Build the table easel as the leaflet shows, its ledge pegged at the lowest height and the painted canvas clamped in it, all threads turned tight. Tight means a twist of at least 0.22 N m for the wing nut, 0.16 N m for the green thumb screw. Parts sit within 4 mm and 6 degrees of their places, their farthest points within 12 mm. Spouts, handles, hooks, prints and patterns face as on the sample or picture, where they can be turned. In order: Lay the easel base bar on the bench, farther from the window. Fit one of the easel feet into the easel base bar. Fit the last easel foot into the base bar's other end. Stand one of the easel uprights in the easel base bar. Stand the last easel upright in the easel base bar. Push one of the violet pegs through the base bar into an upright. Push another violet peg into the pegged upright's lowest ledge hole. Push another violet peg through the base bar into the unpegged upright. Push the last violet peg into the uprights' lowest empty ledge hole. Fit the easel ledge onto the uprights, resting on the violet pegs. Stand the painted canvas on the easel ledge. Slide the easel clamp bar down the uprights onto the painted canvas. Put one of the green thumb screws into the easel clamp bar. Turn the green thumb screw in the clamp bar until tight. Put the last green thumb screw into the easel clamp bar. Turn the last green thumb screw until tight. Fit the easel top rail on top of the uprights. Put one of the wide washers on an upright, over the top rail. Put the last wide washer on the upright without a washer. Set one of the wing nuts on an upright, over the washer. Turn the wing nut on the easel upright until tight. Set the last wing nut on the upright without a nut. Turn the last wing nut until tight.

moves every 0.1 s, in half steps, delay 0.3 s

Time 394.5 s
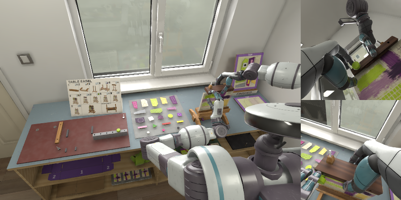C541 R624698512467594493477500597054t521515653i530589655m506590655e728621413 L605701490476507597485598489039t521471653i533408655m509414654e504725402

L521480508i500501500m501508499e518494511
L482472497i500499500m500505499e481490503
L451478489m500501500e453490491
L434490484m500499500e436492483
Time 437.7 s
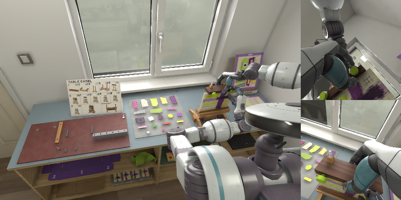C541 R624698512467594492477500597054t520515653i529588655m506589654e729621412 L640697499475509596485598487036t521471653i534414654m509415654e538721414

L546514512
L562514515e563496504
L562518517i500507499e563494504
L544500512i500507500e544490507
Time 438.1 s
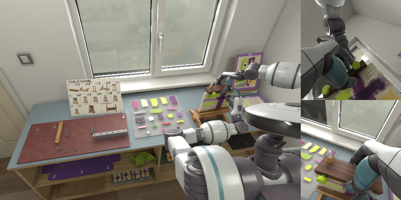C541 R624697512467594492477500597054t520515653i529588655m506589654e729621412 L640701499475508596486598488039t521471653i533408655m509414654e537722413

L521484506i500502500m500507499
L484474498i500499500m500507499
L453478490m500502500
L435488487m500499500
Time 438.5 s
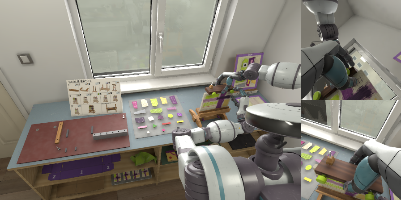C541 R624698512466594492477500597054t520515653i529588655m506589654e729621412 L649701501475508596485598488036t521471653i534416655m509413655e546720414

L438494485e435500497
L463512492
L492526500
L523526508
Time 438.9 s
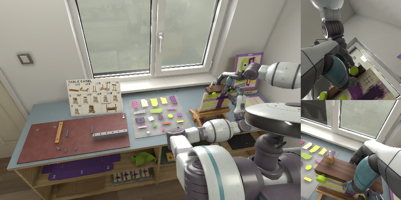C541 R624698512467594492477500597054t520515653i529588655m506589654e729621412 L640698499475509596485598487036t521471653i534414654m509414655e538721414

L547516510
Rt506534494m500488496 L562514515i501504500e563496504
L562516517i501508499e561494506
L544498512i500508499e542490507
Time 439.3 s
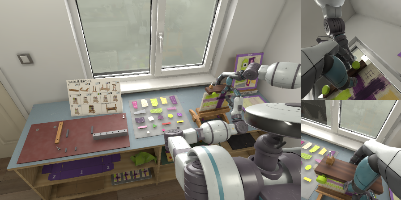C541 R624697512467594492477500597054t519515653i529588655m506589654e729621412 L639701499475508596485598488039t521471653i533409655m509414654e535722413

L521484506i500502500m501507499
L484474498i500499500m500507498
L457480491m500502499
L461490492
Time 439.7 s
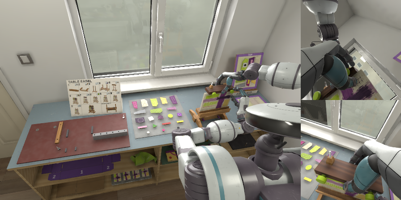C541 R624697512466594492477500597054t521515653i529588655m506589654e729621412 L649701501475508596485598488036t521471653i534416654m509413655e546720414

Lm500499501
Lm500499501
hold
hold
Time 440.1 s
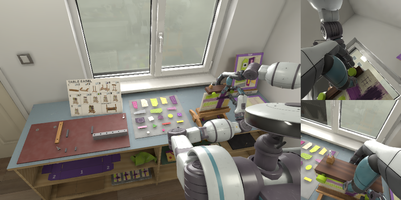C541 R624697512467594492477500597054t521515653i529588655m506589654e729621412 L643698500475509596485598487036t521471653i534414654m509415654e540721414

hold
L472498495e471496500
L451498489e449498499
L458512493
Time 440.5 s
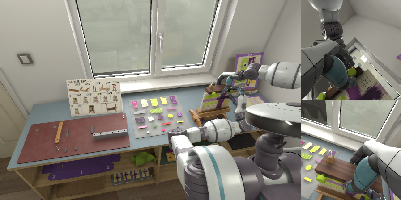C541 R624697512467594492477500597054t521515653i529588655m506589654e729621412 L643698500475509596485598487036t521471653i534414654m509414655e540721414

L490526497
L521524508
L546516512
L562514515i500504500e561496504
